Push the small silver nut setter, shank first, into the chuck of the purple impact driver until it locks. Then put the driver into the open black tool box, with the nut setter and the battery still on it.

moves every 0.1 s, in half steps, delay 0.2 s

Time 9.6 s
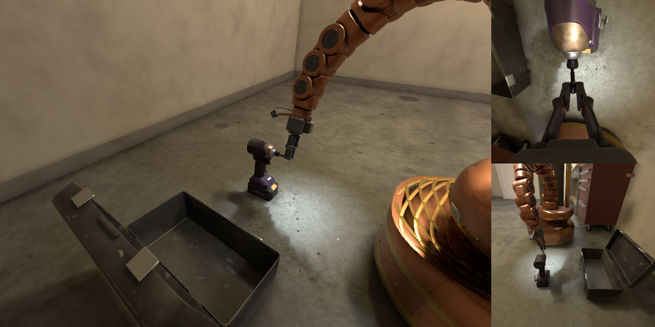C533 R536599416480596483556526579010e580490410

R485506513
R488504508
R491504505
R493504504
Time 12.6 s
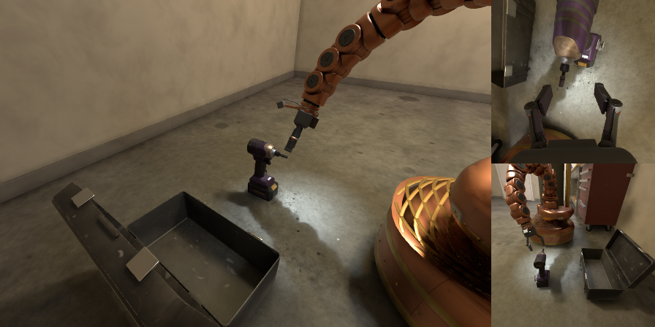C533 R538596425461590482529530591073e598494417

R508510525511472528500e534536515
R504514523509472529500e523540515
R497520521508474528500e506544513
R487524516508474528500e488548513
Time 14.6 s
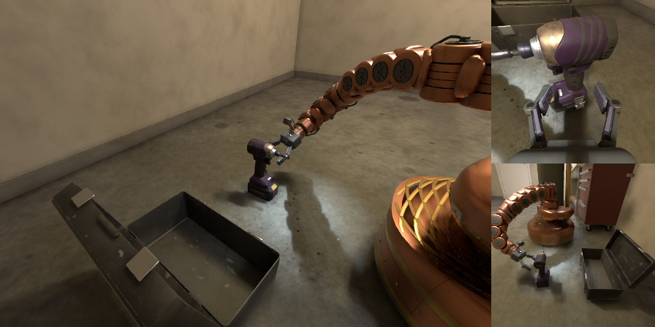C533 R524615439427547450440492580073e590543435

R470520481
R457528471
R454530471
R458524473
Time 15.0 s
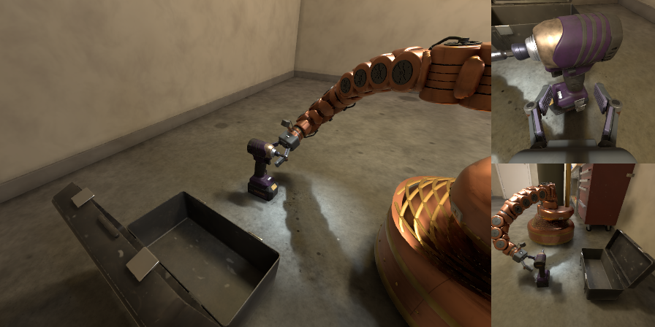C533 R521617437427547450440492580073e587544434

R469518479
R485510489
hold
hold
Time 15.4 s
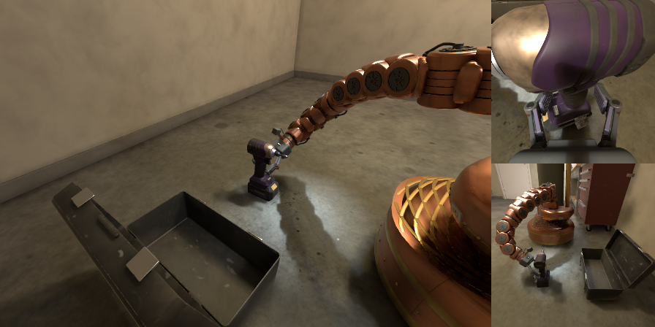C533 R512623432427547450440492580073e581549430

R500500500500500500460
R500500500500500500460
R500500500500500500460
R501500502500500500460
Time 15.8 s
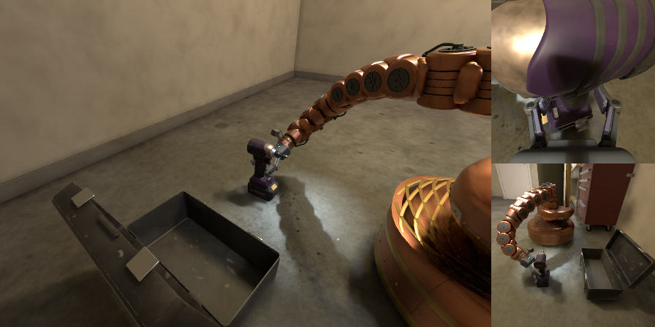C533 R512623431427547451441492580073e581549430

R500500500500500500460
R500500500500500500460
R500500497500500500460
R502500499500500500490
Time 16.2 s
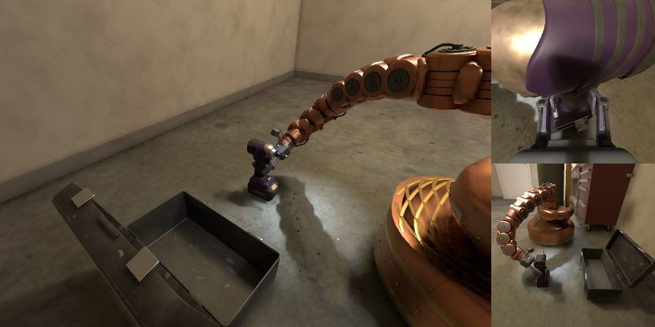C533 R512623431427547451441492580045e581549430

R502500499500500500490
R502500499500500500490
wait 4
R500478497
R499452493502496499500
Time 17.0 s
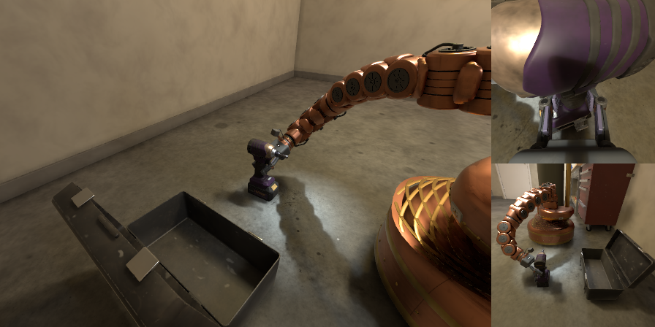C533 R512623431427547451441492580043e581549430

R489426481509488498500
R483416465515480495500
R477426449520476496500
R475438443522472495500
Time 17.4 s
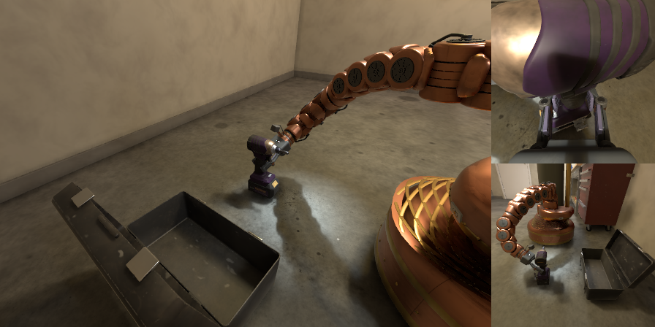C533 R511617429429550450438490578043e580541430

R475450440523470493500
R475452443523470493500
R476450444523472493500
R476454441522472492500
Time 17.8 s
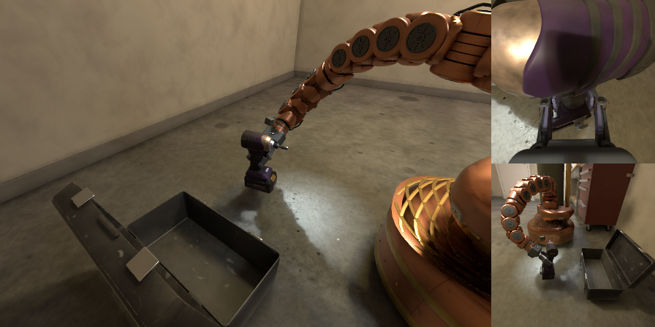C533 R506605418442562447424481562043e573522424

R476450444523472493500
R476454444523472493500
R475456440523470493500
R471458435520468493500
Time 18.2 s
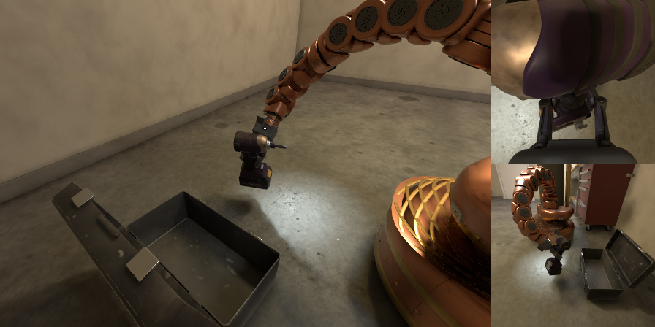C533 R501597405456574450412476541043e564507414

R469466429519468494500
R468474422516468497500
R466478416513466500500
R463482413511464501500
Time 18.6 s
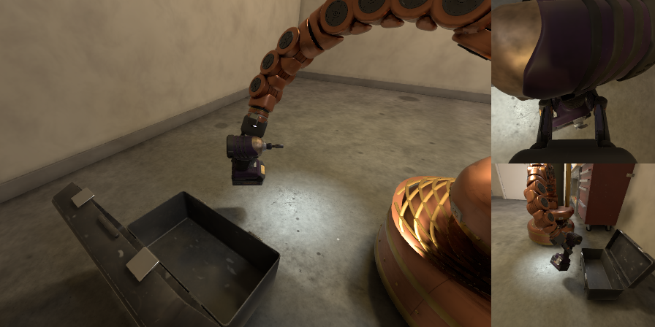C533 R495591392470584454405475516043e554497401

R459486412510462502500
R459490409510462502500
R459494409508464503500
R459492409508464503500
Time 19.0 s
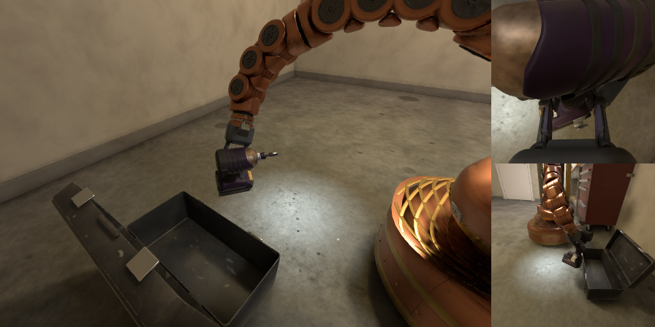C533 R487588373481588456404474488043e543496386

R459490409508464503500
R459490409508464506500
R459492409508464506500
R463494413507466505500
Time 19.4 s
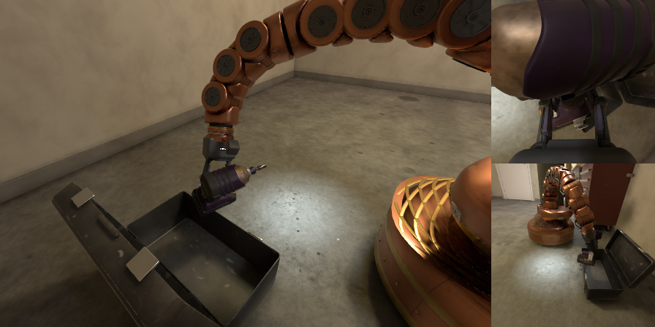C533 R479589354491590458412473461043e534500372

R469494432504474505500
R480500454503482503500
R487496479
hold
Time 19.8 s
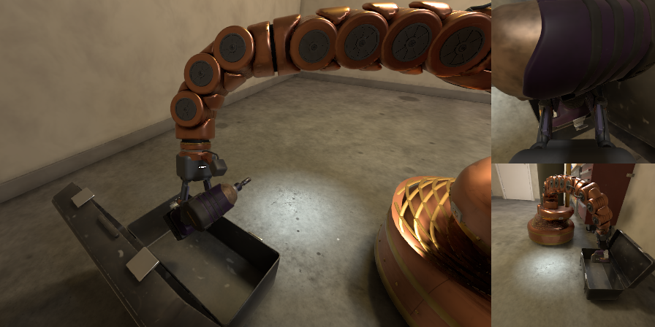C533 R471589336498592460425472440043e527509360

R500490503500500500500
hold
R500490503
R500502503503500500500
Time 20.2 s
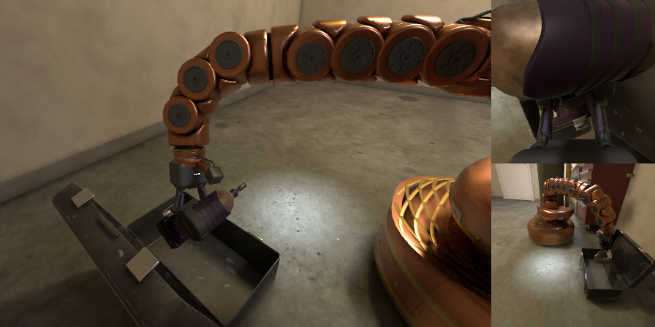C533 R469590333498592460428472437043e526512358

R500522503504500502500
R501552502505500503500
R501576504505500503500
R501590504507500505500
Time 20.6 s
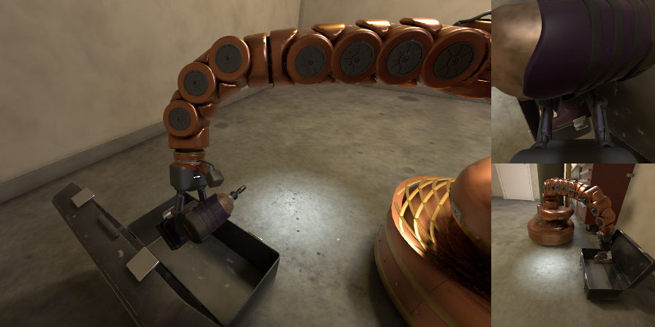C533 R469593333498592461428472437043e526513358

R503596503506500508500
R500590503510500512500
R501582504516500515500
R500558503521500522500
